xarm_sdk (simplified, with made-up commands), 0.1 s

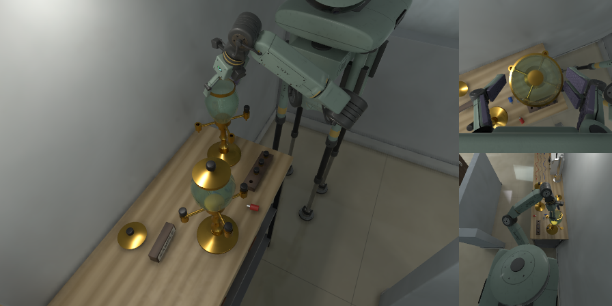R 566 -157 342, -10 -42 -90, -97 22 0, 104. Base. Camera 1170 336 922, -52 -40 -76, -60 80 -1
arm.set_servo_cartesian([565.8, -156.8, 342.1, 180.0, -25.6, -102.8])
arm.set_gripper_position(737)
base.move(0.0, 0.0, 0.0)

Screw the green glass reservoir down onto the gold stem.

arm.set_servo_cartesian([565.8, -156.8, 342.1, 180.0, -25.6, -76.8])
base.move(-0.2, 0.0, 0.0)
